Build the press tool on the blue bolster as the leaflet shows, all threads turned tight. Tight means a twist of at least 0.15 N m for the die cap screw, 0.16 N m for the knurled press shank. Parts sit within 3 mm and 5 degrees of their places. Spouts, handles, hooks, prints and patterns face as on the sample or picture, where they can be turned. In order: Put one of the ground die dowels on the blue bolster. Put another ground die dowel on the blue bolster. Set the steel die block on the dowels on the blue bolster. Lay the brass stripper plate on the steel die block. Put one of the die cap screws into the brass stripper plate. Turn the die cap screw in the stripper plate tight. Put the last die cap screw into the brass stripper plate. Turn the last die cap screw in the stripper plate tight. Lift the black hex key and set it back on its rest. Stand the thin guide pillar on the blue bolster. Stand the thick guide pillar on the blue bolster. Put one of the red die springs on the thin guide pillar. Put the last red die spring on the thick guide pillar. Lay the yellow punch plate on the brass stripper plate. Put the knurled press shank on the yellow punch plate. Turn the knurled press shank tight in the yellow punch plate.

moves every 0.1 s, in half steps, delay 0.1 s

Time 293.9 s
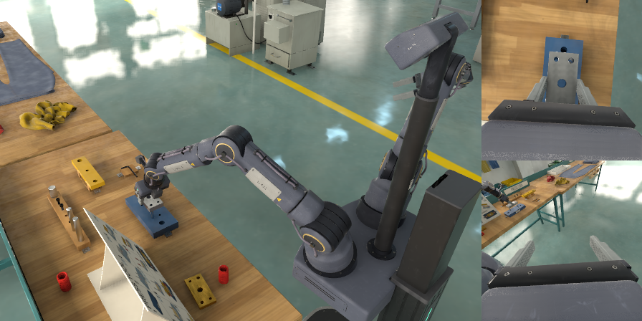C535 R650675616414543526529500596110e656621544 L421751541473590535579500561056e499658491

hold
hold
L501492496
hold
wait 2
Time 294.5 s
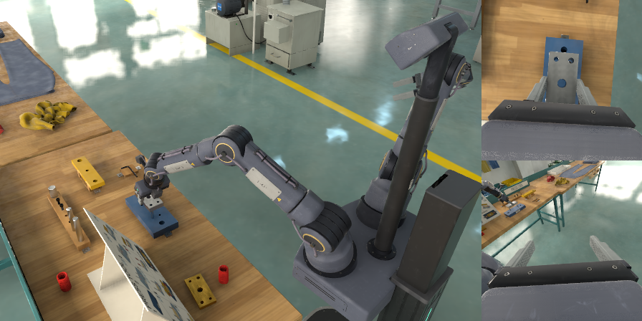C535 R650675616414543526529500596110e656621544 L421751541472590535579501561056e499658491

L502502500502502501500
L502510500
L501512498
L501508498
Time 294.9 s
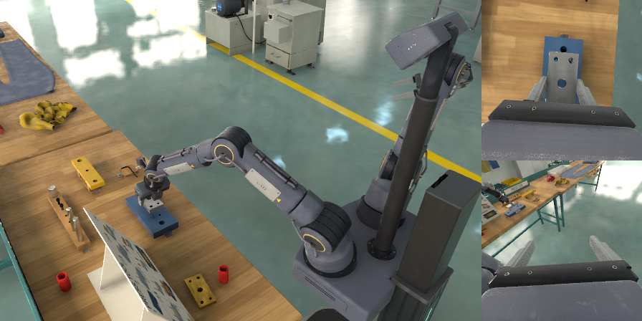C535 R650675616414543526529500596110e656621544 L421753541472589536580500560056e498659491

L501508498
L501512498
L501518498
L501522498
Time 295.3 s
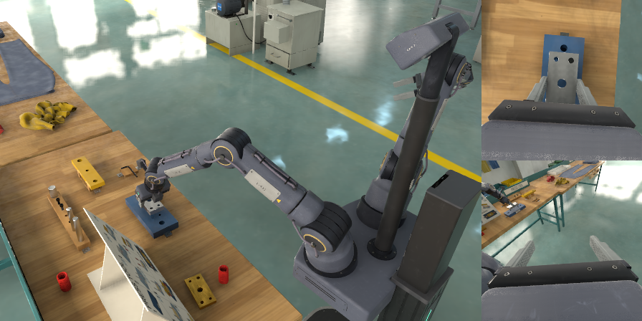C535 R650676616414543526529500596110e656621544 L421756541472589536580501560056e497660491

L502512500
L502510500
L502510500
hold
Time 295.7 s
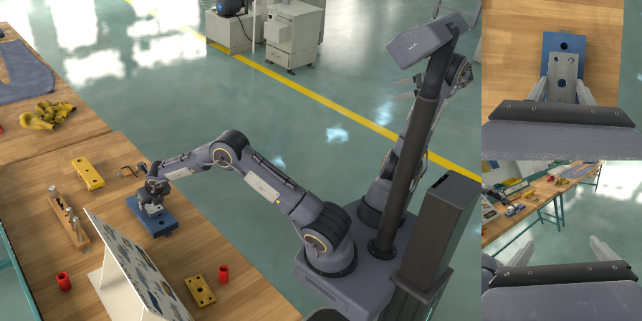C535 R650676616414543526529500596110e656621544 L421758541472589536580501560055e496662491

L501506498
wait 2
L501498498
L501500498498500499510
L501498498498500499507
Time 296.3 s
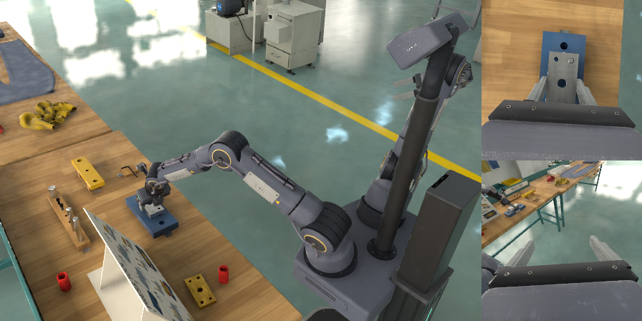C535 R650676616414543526529500596110e656621544 L421759541472589537580500560056e496662491

hold
hold
L501500498
hold
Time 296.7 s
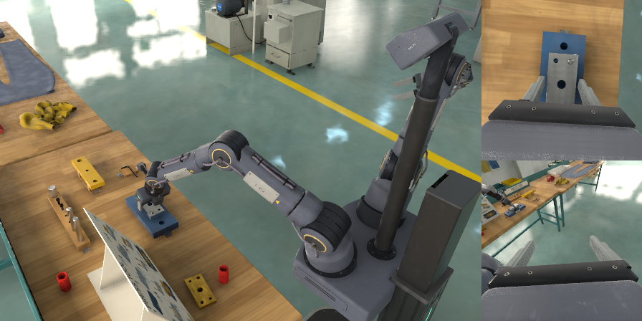C535 R650676616414543526529500596110e656621544 L421758541472589537580500560066e496662491

L500500500
L489498515
L477498530
L474498535
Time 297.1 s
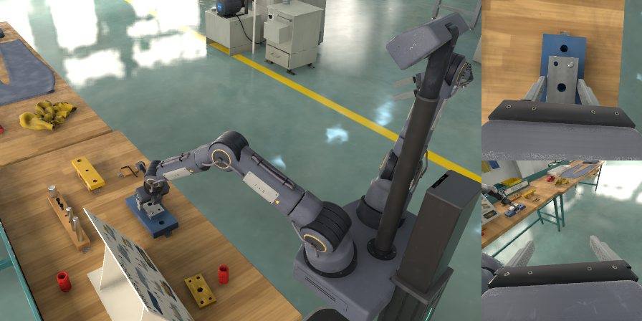C535 R650675616414543526529500596110e656621544 L420759542472589536580500560063e496664492

L477498530
L482498521
L491498513
L495498505
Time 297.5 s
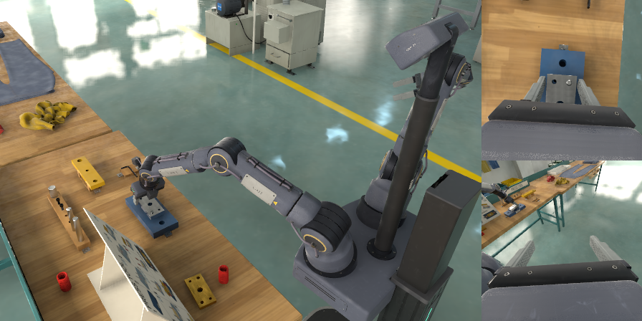C535 R650676616414543526529500596110e656621544 L415759549473589536580500560063e494672497

hold
hold
L501498498500500500460
L502498500500500500460
L502498500500500500460
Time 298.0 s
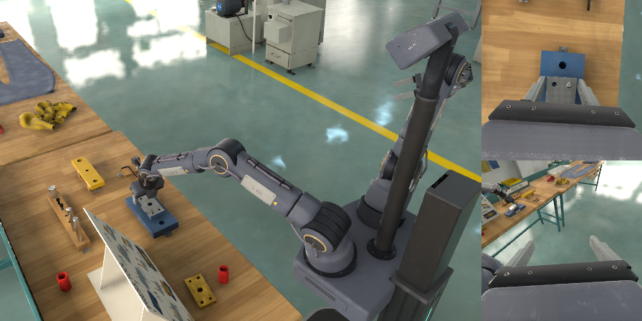C535 R650676616414543526529500596110e656621544 L414759550473589536580500560063e494673497

L501498498500500500460
L502500500500500500490
L502506500500500500490
L502512500500500500490
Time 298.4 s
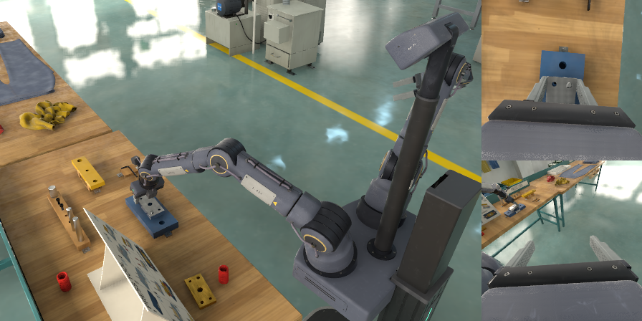C535 R650675616414543526529500596110e656621544 L414759550473589536580500560056e494673497

L500520498
L500526498
L500532500
L500540500
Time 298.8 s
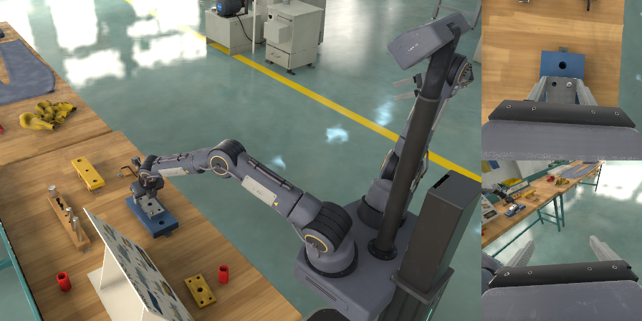C535 R650676615414543526529500596110e656621544 L414759550472589537580500560056e494674497

L500534500
L500522500
L502514500
L501508498
